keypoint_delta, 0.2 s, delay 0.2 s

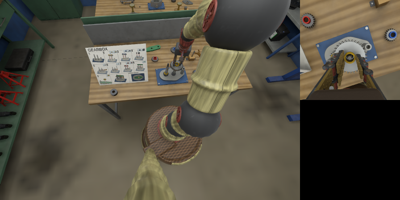R 207 666 554, 3 99 15, 98 0 -19, 30. Camera 841, 0 93 36, 100 0 0

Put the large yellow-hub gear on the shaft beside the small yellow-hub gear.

R500541500530500495470500506
